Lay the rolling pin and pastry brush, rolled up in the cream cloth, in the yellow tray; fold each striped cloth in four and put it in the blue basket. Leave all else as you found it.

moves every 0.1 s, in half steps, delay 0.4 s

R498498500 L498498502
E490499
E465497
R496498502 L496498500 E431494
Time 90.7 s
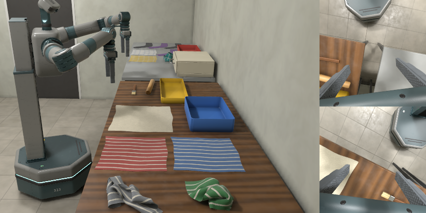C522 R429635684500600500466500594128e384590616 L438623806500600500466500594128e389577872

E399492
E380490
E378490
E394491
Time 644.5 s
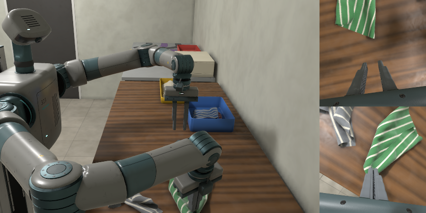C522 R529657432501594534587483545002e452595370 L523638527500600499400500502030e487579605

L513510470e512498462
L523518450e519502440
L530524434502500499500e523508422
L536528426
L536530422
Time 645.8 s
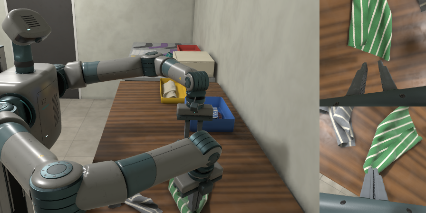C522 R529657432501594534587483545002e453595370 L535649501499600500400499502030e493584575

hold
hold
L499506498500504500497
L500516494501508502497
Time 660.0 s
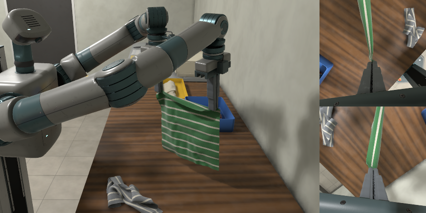C522 R546596480510599507568488572002e477557424 L501596521506600499432503427002e476548601

hold
hold
hold
hold
hold
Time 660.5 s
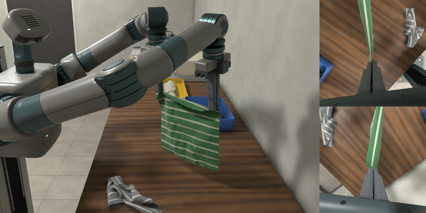C522 R546596480510599507568488572002e477557424 L501596521506600499432503427002e476548601

hold
R501498510497494499500 L495500504500494500500
R503498527497488497500 L490500508500488500500
R504500547494480496500 L486500513500480500500
R503500564494476494500 L483500517498476501500
R504500573492472494500e507492568 L483500519497472499500
R504498577492470494500e507492574 L483500519497470499500
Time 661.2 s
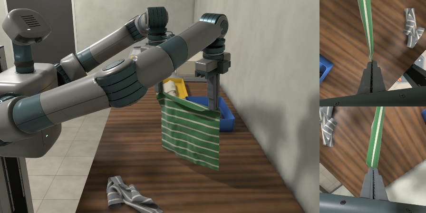C522 R547596481510599507566488574002e478557425 L501596521506600499434503425002e476547602

R504498577491468493500 L481500519497468499500
R502498580493468492500 L481500517497468499500
R504500579494468494500 L480500515497468499500
R504500579494468494500 L482500515499468498500
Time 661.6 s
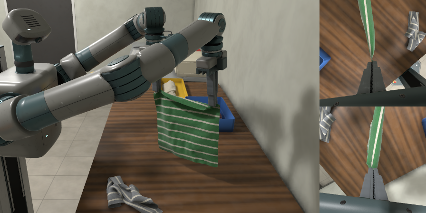C522 R548596492512599504554490583002e479555435 L499596524506600499446503416002e474546605

R504500577492468494500 L483500517499468498500
R502500578491470493500 L481500517499468496500
R502498578493470492500 L481500517497470497500
R502498580494468494500 L481500517497470497500
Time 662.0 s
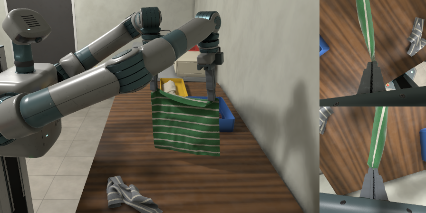C522 R549596505515599502538492592002e480555447 L496596527507600499462502408002e471545609

R504498577494468494500 L481500517497468499500
R503500575492468494500 L482500515497468499500
R503500564494474494500 L483500512499472498500e483488512
R501500552494478494500 L486500509499478498500
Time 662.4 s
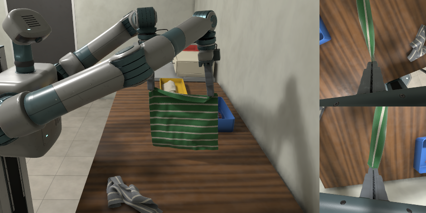C522 R550596518518598501521496598002e480555460 L493597531509600499479501402002e468543612

R500498532 L489498506
hold
hold
hold
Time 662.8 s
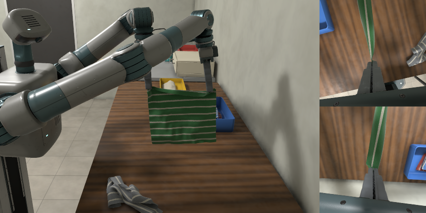C522 R551597530520598500505499600002e478556474 L491597533510599500495500400002e465541615

L497500497501500502500
hold
hold
L495498498
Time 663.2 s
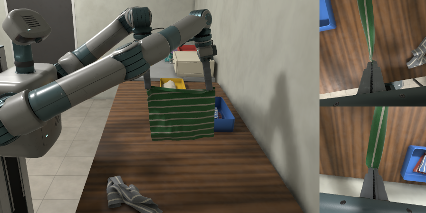C522 R551596532521598499502500600002e477556477 L491597534511599500498500400002e465541616

hold
hold
hold
hold
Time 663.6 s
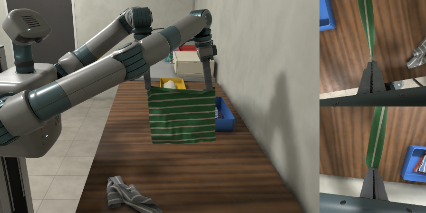C522 R551596532521598499502500600002e477556477 L491597534510599500498500400002e465541615

hold
hold
hold
hold
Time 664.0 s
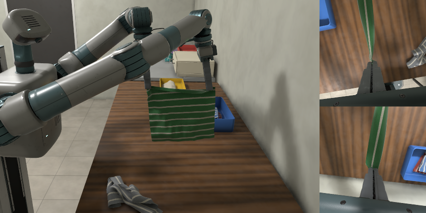C522 R551596532521598499502500600002e477556477 L491597534510599500498500400002e465541615

hold
hold
hold
hold
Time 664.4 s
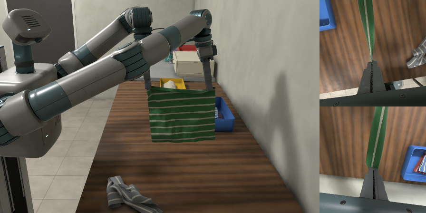C522 R551596532521598499502500600002e477556477 L491597534510599500498500400002e465541615

hold
hold
hold
hold
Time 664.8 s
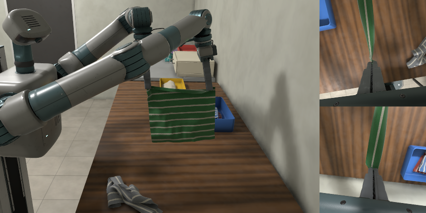C522 R551596532521598499502500600002e477556477 L491597534510599500498500400002e465541615

hold
hold
hold
hold
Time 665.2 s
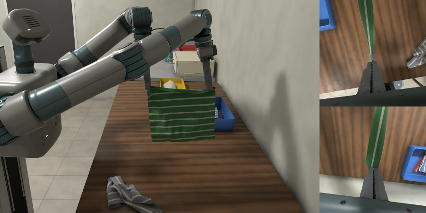C522 R551596532521598499502500600002e477556477 L491597534510599500498500400002e465541615

hold
hold
hold
hold
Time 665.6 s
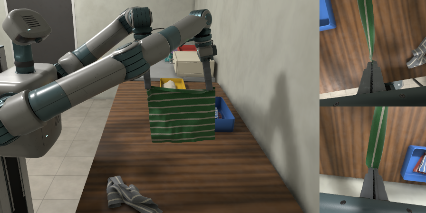C522 R551596532521598499502500600002e477556477 L491597534510599500498500400002e465541615

hold
hold
hold
hold
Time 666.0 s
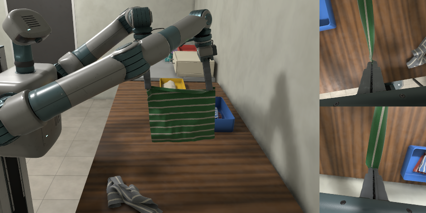C522 R551596532521598499502500600002e477556477 L491597534510599500498500400002e465541615

hold
hold
hold
hold
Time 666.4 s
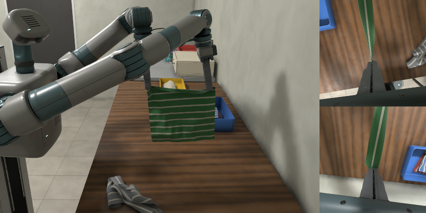C522 R551596532521598499502500600002e477556477 L491597534510599500498500400002e465541615

hold
R498510494 L497508497
R498520494 L497520497
R496536495 L497536497
R496548495502500499500 L498548494
R496554495 L498554494
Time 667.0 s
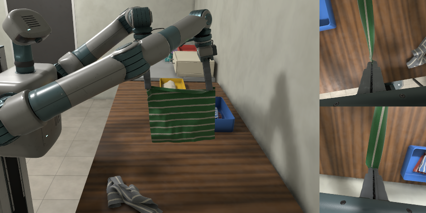C522 R551596532521598499502500600002e477556477 L491597534510599500498500400002e465541615

R495558493 L497556492
R496556489 L498556488
R495554480 L497554480
R496548470 L496548472
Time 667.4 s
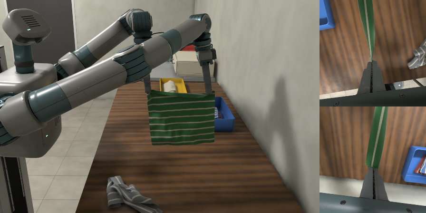C522 R551602532521598499502500600002e480559472 L491603533510599500498500400002e467544616

R497544461 L497542461
R497536455 L495536455
R497532450 L495530451e525506457
R497526448 L497528448e524504453
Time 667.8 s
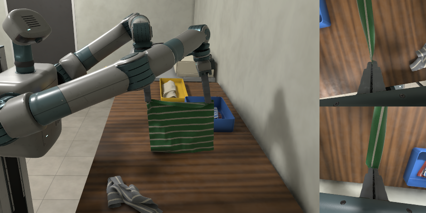C522 R551612531521598500502500600002e483563465 L491613532510600500498500400002e470548614

R496526446 L497526448e523504452
R497528448 L497528448
R499532449 L497530450
R498534452 L498534452
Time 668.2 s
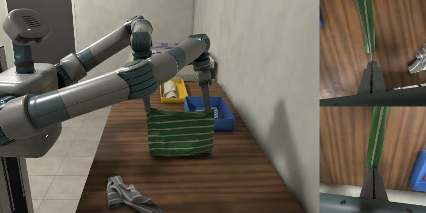C522 R551618523521598500502500600002e485566455 L491619525510600500498500400002e474549607

R498534452 L498534452
R498534452 L496534453
R497534455 L497534455
R497534455 L497536455
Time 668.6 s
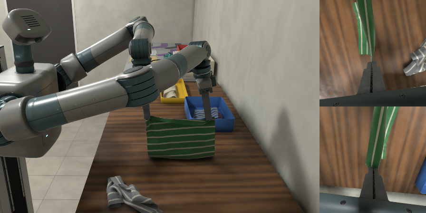C522 R550623515521598500502500600002e485569446 L490624516510600500498501400002e478550599

R499534454 L497536455
R499534454 L497534455
R499534454 L496534453
R497534455 L497534455
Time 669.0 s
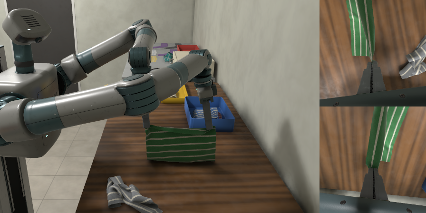C522 R550629507521598500502500600002e486572438 L490630509510600500498500400002e481552592

R497534455 L497534455
R499530460 L497530461
R498522469 L498524469
R498512482 L498514482
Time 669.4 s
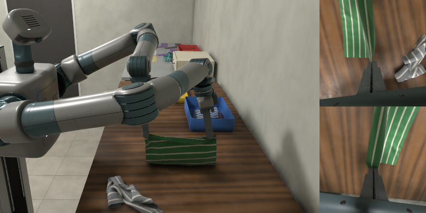C522 R550635500521598500502500600002e485575430 L490636501510600500498500400002e484555583

R497504492500500500500
hold
hold
hold
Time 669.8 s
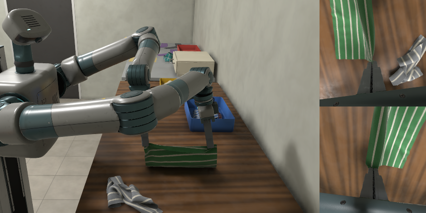C522 R550640493521598500502500600002e485578425 L490641495510600500498501400002e486558577

hold
hold
R497500499
hold
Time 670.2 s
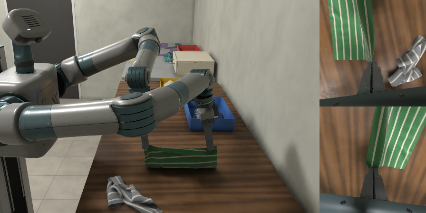C522 R550641493521598500502500600002e484578425 L490641494510599500498500400002e486558577

hold
R500498500
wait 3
R499500509497500499500 L499502509496500501500
R502506516496502499500 L500506517494500500500
